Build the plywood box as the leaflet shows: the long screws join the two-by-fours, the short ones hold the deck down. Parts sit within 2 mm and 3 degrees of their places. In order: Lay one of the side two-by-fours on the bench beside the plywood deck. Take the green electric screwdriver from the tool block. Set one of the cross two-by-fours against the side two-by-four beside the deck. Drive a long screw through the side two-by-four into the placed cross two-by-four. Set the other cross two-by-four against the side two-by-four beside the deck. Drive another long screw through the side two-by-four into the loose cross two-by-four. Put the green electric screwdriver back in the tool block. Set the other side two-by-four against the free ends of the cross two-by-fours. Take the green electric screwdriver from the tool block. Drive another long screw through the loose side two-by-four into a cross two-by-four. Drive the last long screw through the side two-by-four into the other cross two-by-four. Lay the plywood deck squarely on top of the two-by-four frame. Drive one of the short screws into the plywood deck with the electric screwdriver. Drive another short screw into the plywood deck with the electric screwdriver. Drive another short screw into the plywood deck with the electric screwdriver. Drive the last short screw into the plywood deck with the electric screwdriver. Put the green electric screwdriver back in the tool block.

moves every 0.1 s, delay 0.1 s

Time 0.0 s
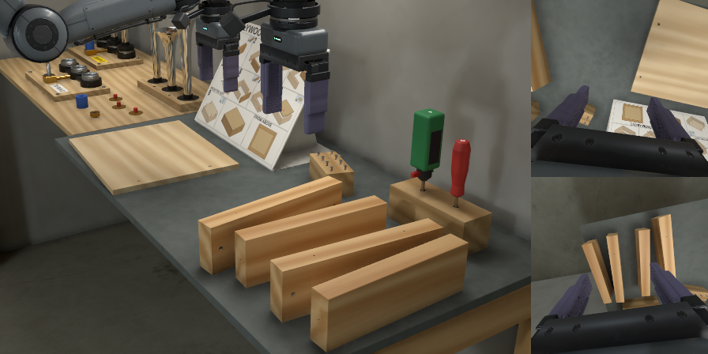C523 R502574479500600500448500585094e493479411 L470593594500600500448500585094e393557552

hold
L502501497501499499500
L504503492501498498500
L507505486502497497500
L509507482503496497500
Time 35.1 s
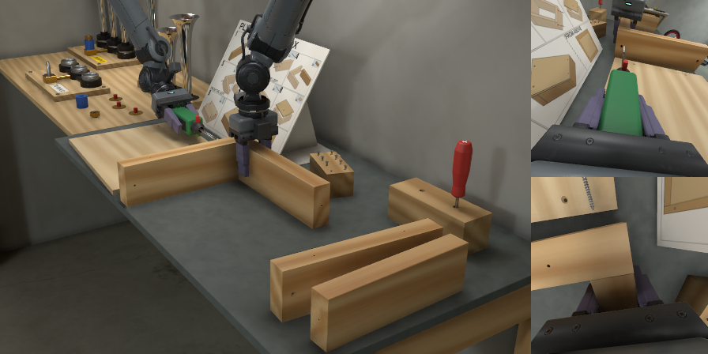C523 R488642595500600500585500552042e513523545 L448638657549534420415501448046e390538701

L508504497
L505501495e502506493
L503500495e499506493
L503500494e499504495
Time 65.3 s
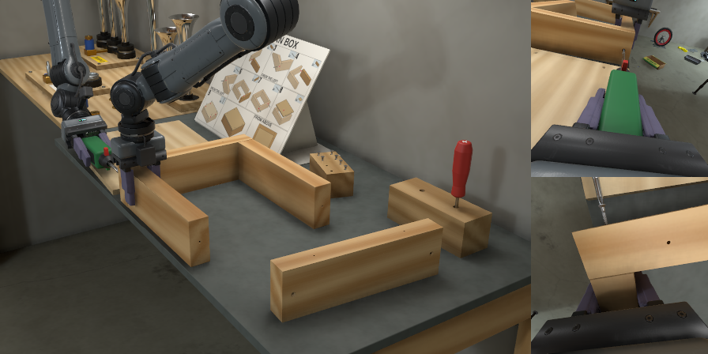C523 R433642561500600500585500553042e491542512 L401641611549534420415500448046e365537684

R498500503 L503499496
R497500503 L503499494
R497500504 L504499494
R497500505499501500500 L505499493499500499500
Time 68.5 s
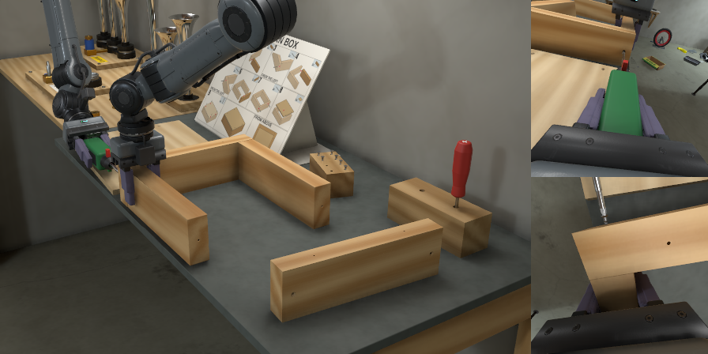C523 R432642561501600499585500552042e490542512 L402641609549534419415499448046e365538682

hold
hold
L506498491
hold
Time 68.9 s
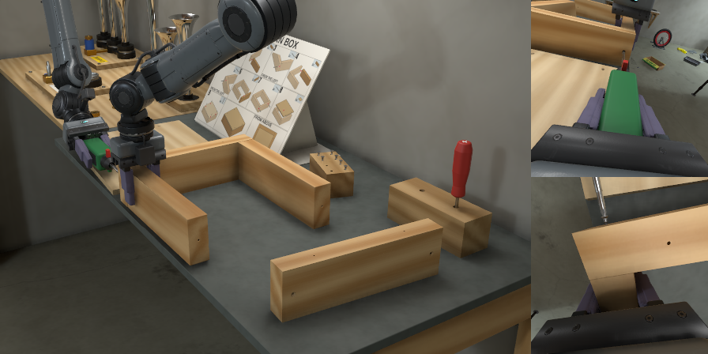C523 R432642561501600499585500552042e490542512 L403641609549534419415499448046e365538682

L506498490
R495500508 L507498489
L508498488
hold
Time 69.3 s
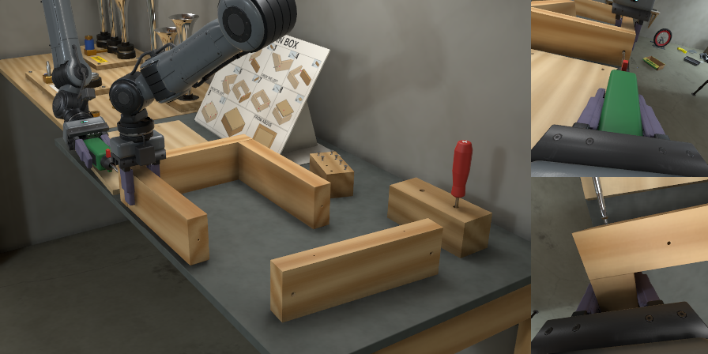C523 R432642561501600499585500552042e490542512 L403641609549534420415499448046e365538682

hold
L508498488
hold
hold
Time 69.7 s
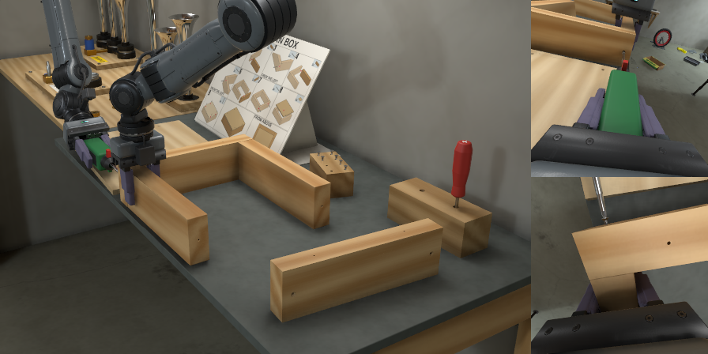C523 R432642561501600499585500552042e490542512 L403641609549534419415499448046e365538682

L508499488
hold
L508498488
hold
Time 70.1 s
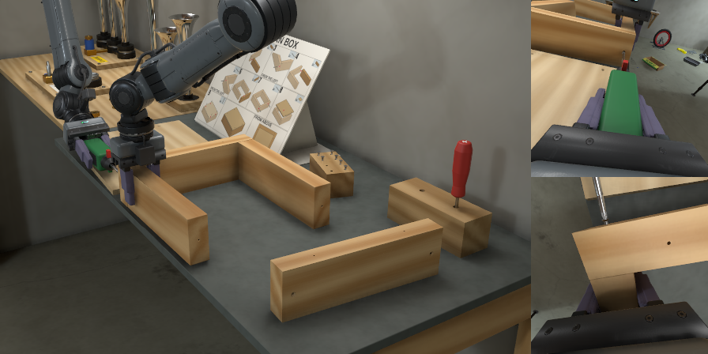C523 R432642561501600499585500552042e490542512 L403641609549534419415499448046e365538682

L508498488
hold
L508498488
hold
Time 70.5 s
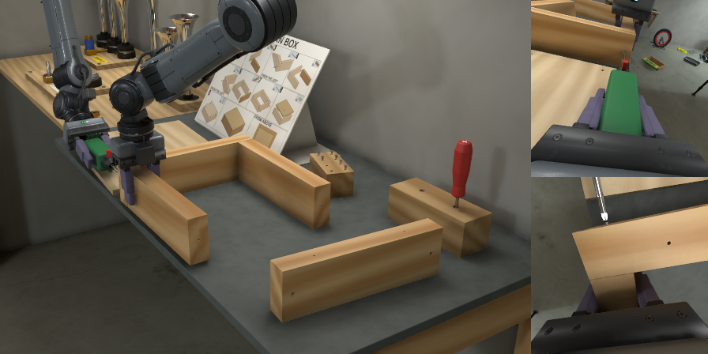C523 R432642561501600499585500552042e490542512 L403641608549534419415499448046e365538682

L508498488
hold
L508499488
hold
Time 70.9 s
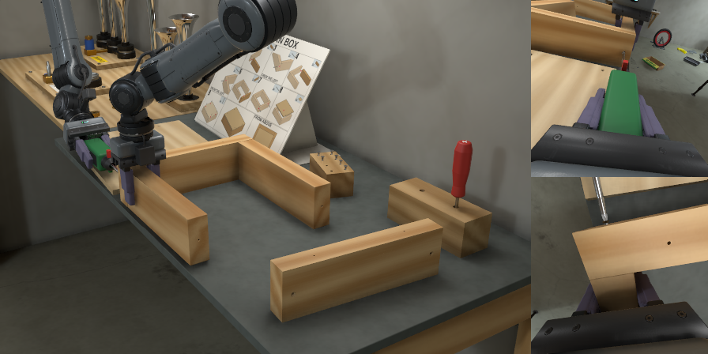C523 R432642561501600499585500552042e490542512 L403641608549534419415499448046e365538682

L508498488
L508498488
hold
hold
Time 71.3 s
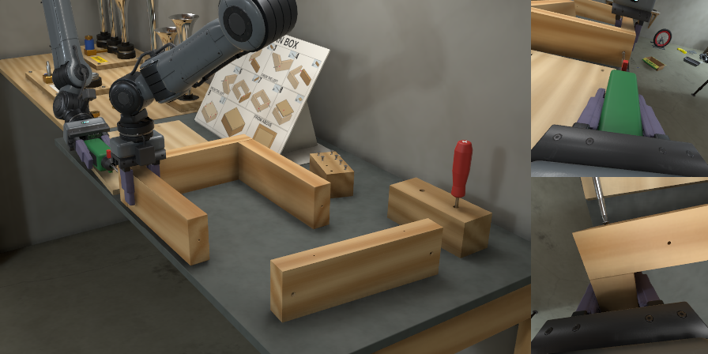C523 R432642561501600499585499552042e491542512 L403641608549534419415499448046e365538681

hold
hold
hold
hold
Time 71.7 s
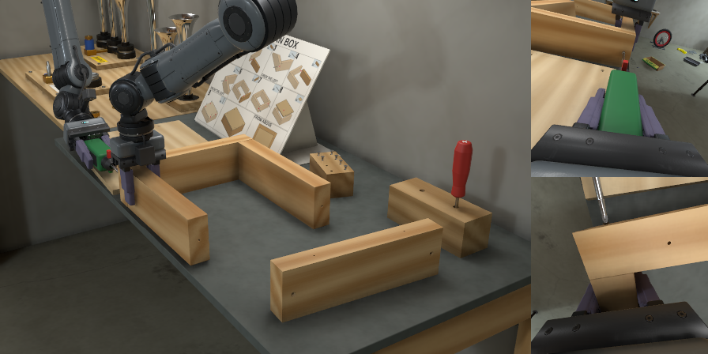C523 R432642561501600499585499552042e491542512 L403641608549534419415499448046e365538681

hold
hold
R495500507 L508498488
hold
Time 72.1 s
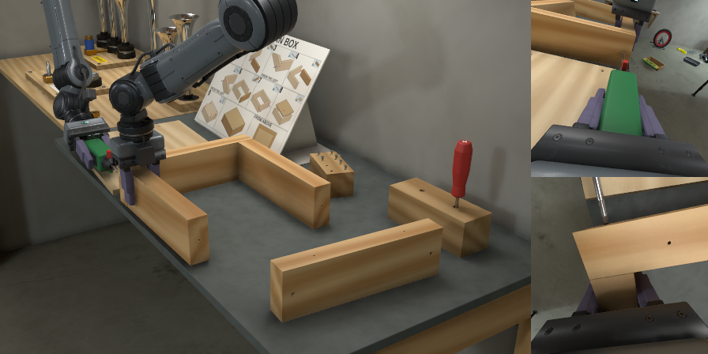C523 R432642561501600499585499552042e490542512 L403641608549534419415499448046e365538681

hold
L508499488
hold
L508498487
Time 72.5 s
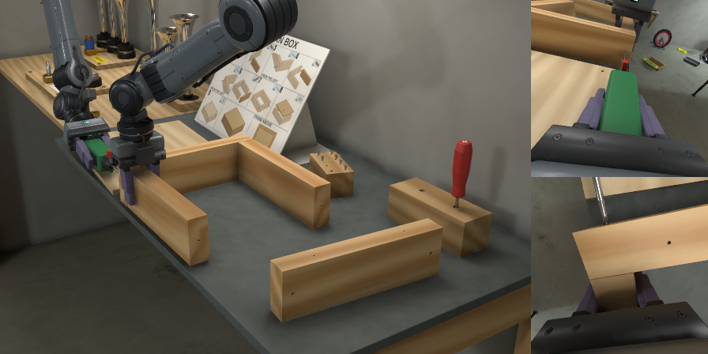C523 R432642561501600499585499552042e491542512 L403641608549533419415499448046e365539681

hold
hold
L509499487
hold
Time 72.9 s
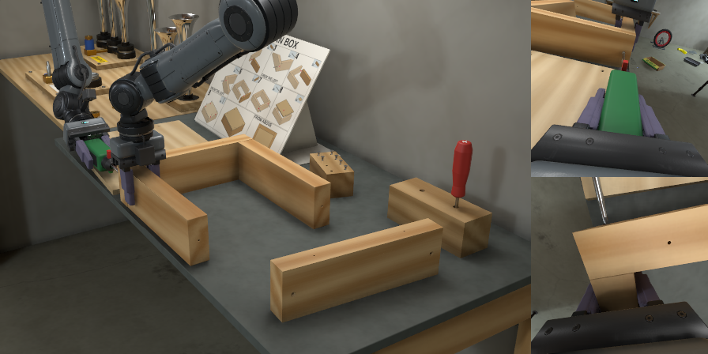C523 R432642561501600499585499552042e491542512 L403641607549534419415499448046e365539681

hold
hold
L509498487
hold
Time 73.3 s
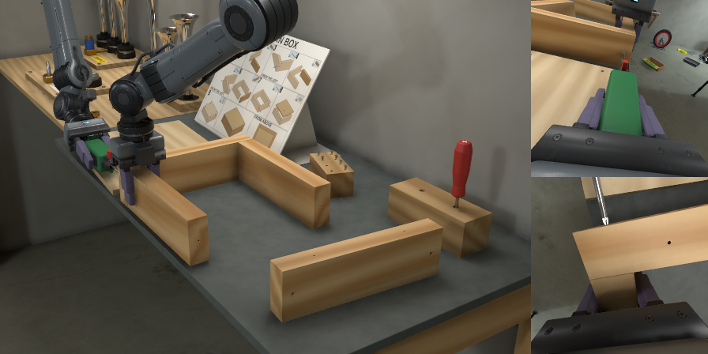C523 R432642561501600500585499552042e491542512 L404641607549533419415498448046e365539681

hold
hold
hold
L509499487
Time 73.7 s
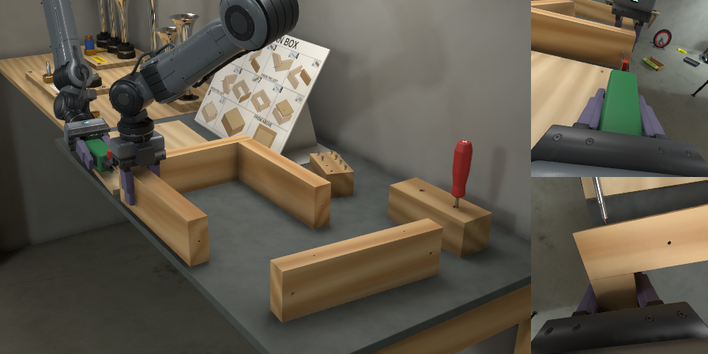C523 R432642561501600500585499552042e491541512 L404641607549534419415498448046e365539681

hold
hold
hold
hold
hold
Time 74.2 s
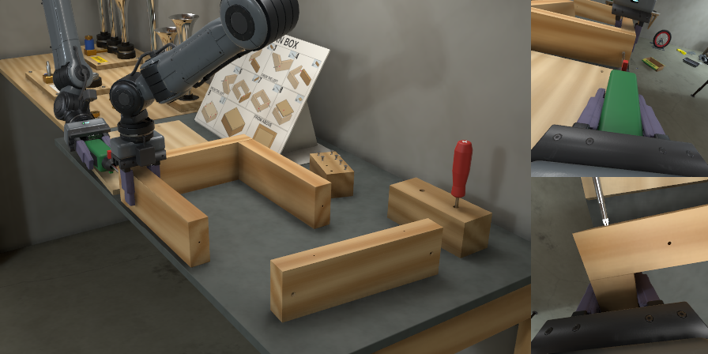C523 R433642561501600499585499553042e491542512 L404641607549533419415498448046e365539681

hold
hold
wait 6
R496499507 L507498490
R497499505e497502499 L505498493
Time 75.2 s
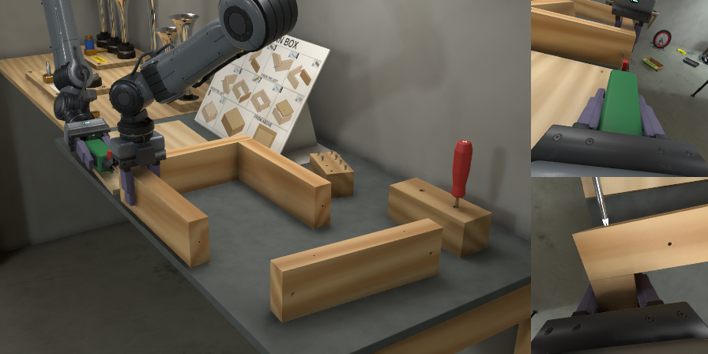C523 R433642560501600499585500553042e491542512 L404641607549534419415498448046e365539681

R497499504e498501498 L504499495
R498499502e499501497 L502499497
R499499501e500500497 L501499499
R500499500e501499497 L500499501
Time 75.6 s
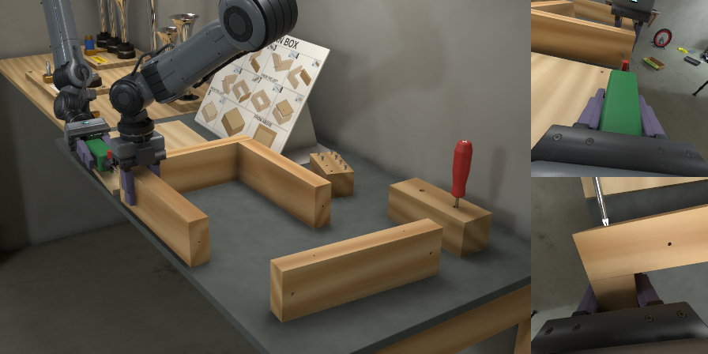C523 R433642560501600499585500552042e491542512 L404641607549534420415500448046e365538681

Re501499497
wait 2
R500501500501500501516
Re501499497
hold
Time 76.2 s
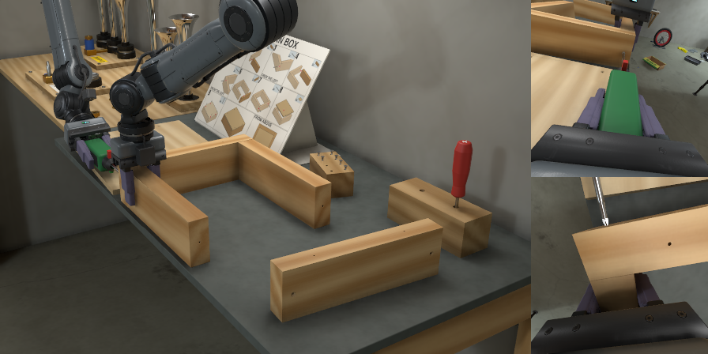C523 R433642561501600499585500553042e490542511 L404641607549534420414500448046e365538681

hold
hold
hold
R500500500
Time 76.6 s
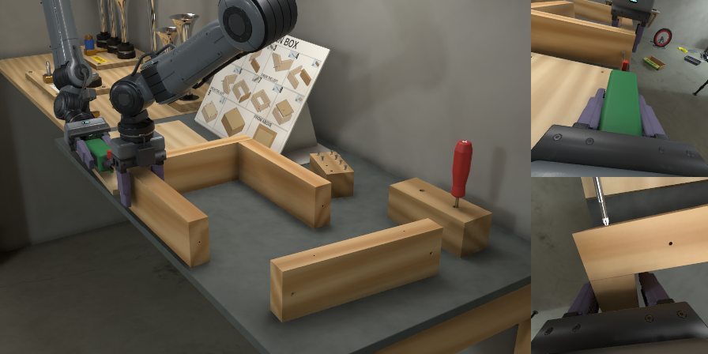C523 R433643561500600500585500552058e491542511 L404641607549534420414500448046e365538681

hold
R500495500 L499499501
R500486500 L498499502
R500475500 L496499507
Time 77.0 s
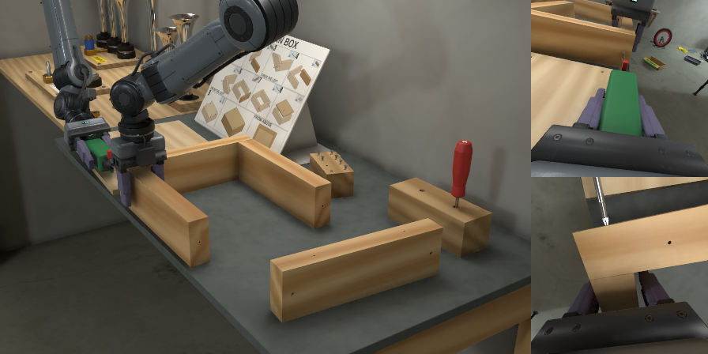C523 R433641561500600500585500553058e491541510 L404641607549534420415500448046e365538681

R499464500 L492499513
R500459500500502501500 L492495520501502499500
R503459500500504500500 L494487524504504498500
R508465499500508499500 L501479523506505497500
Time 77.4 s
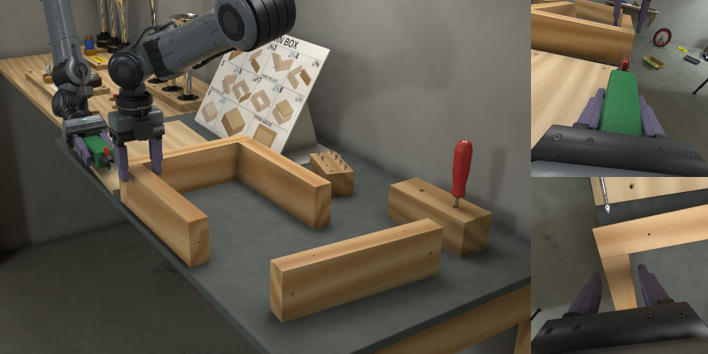C523 R433625560499600500586501551058e485540498 L401639614548534419414502450046e363534687

R515481497500515500500 L511469517508507496500
R522495494499521500500 L521462508509509495500e497469534
R526501495499524499500 L528461500510510494500e502472531
R524503495500525500500 L530462492510510495500e504479524
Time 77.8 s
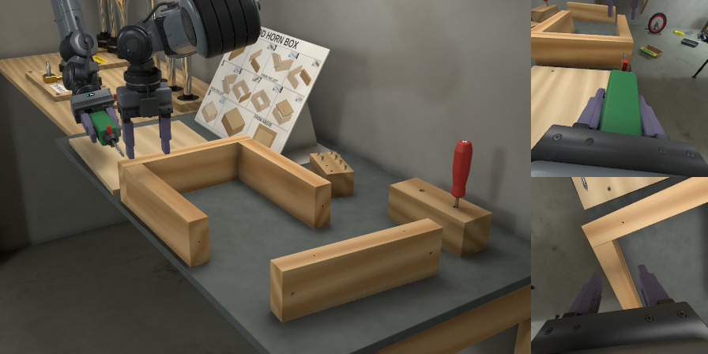C523 R440617559500600500596500527058e476538487 L407625620540543419409513462046e362521701

R524503495500525500500 L533466485510510495500e507488517
R524503495500524500500 L535472481510510494500e509499509
R523503496500524500500 L535480478509509494500e510510501
R523503495500524499500 L532487477508508495500e510516495
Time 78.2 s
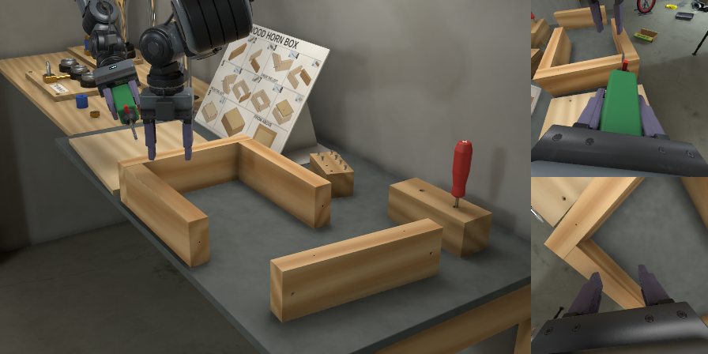C523 R451619557499600500599501490058e474535481 L421612613531553421406526480046e365520706

R522502496500523499500 L524492482506506497500e509515493
R519502496500520500500 L515496489504503498500
R514501498500515500500 L506498495
R509501499500509500500
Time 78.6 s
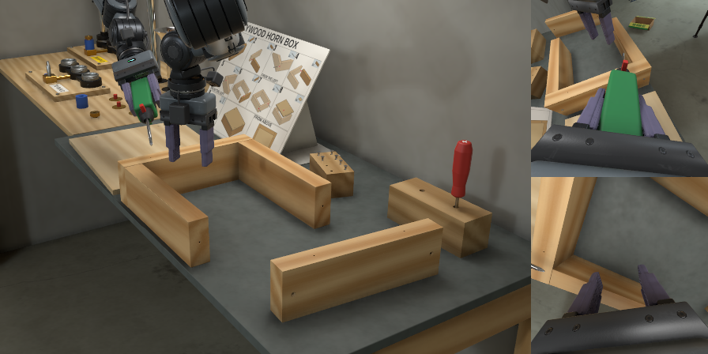C523 R460620555500600500591500458058e473533479 L431609606528559424406531490046e368525703

R504501500
R501500500500501500500 L500500501
hold
R500500500
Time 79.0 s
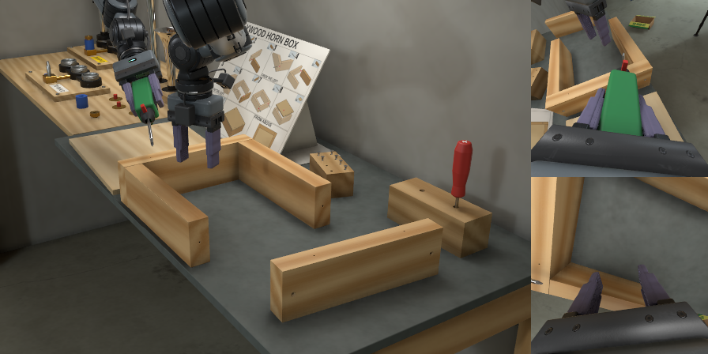C523 R461620555500600500588500453058e473533479 L431609606528559424406531489046e368525703

hold
hold
hold
R500500501
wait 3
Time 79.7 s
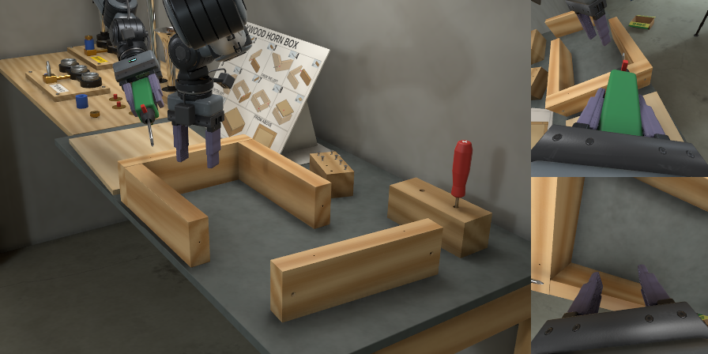C523 R461620555500600500588500453058e473533479 L431609606528559424406531489046e368525703

R500499500 L500498500
R500494500e499494500 L500493500e501494501
R500487500e499487500 L500487500e501487501
R500485500e500485500 L500485500e500485500
R500490500e500489500 L500490501e500490500
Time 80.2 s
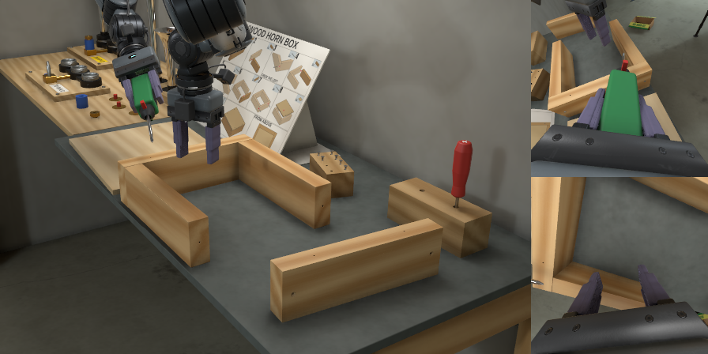C523 R461616555500600500588500453058e473529479 L431605606528559424406531489046e368520703

R500497500
L500499500
hold
hold
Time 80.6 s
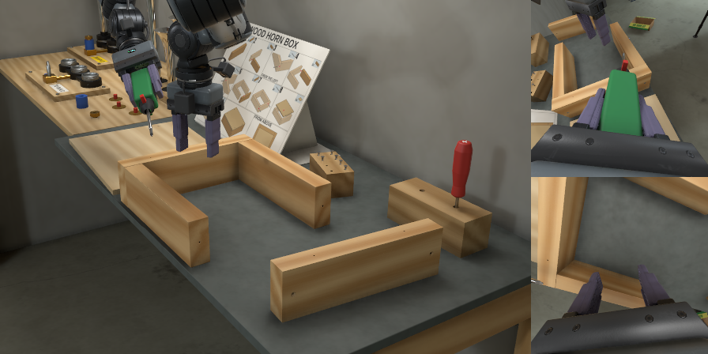C523 R461615555500600500588500453058e473528479 L431604606528559424406531489046e368520703

hold
B500498501
B500492505
B501482511
B501472516
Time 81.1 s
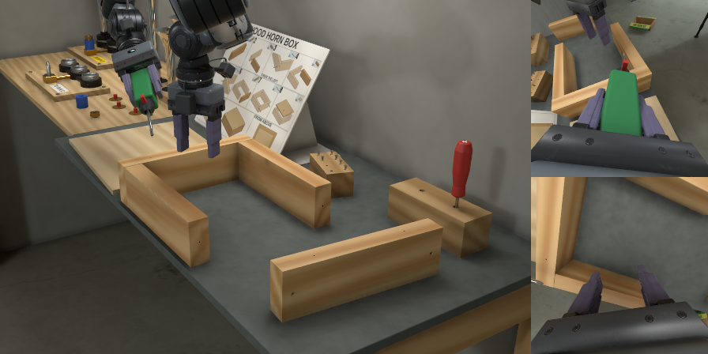C523 R463615552500600500589500454058e476528476 L431604603529559425406531488046e367519699

B502463522
B503456527
B503449531
B504443534
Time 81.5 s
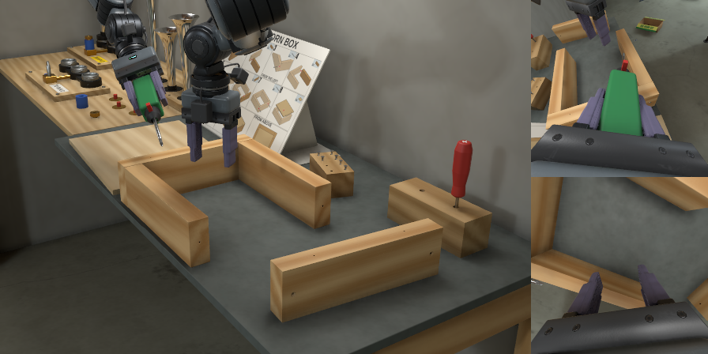C523 R473615538500600500592500461058e491528463 L437604586535559427407531480046e365519677

B504438537
B505435539
B505434541
B505434541
